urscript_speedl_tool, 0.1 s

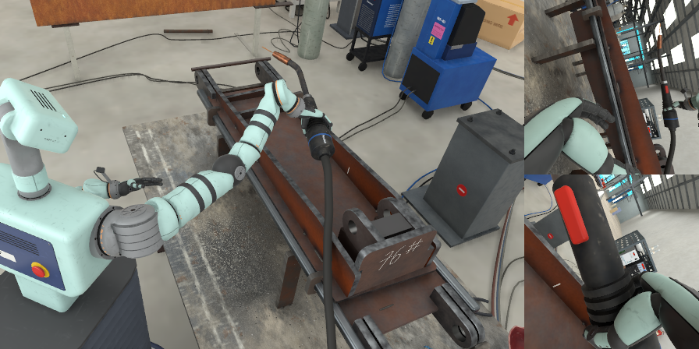R 246 822 1102, 32 92 -22, 93 -26 27, 42, tips 21 13 104, 15 68 105, 3 67 106. L -289 1023 1040, 81 -42 -41, -57 -38 -73, 66, tips 12 0 105, 18 -79 105, 3 -79 105. Camera 1411, 5 67 74, 100 -8 0

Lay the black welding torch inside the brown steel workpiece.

speedl(in_tool([0.005, -0.002, 0.010, 0.00, 0.00, 0.00]), a=5) # right
rq_move(169) # right
set_thumb([0.000, 0.000, 0.000]) # right
set_index([0.000, 0.000, 0.000]) # right
set_middle([0.000, 0.000, 0.000]) # right
speedl(in_tool([-0.011, -0.003, -0.008, 0.00, 0.00, 0.00]), a=5) # left
rq_move(46) # left
set_thumb([0.000, 0.000, 0.000]) # left
set_index([0.000, 0.000, 0.000]) # left
set_middle([0.000, 0.000, 0.000]) # left
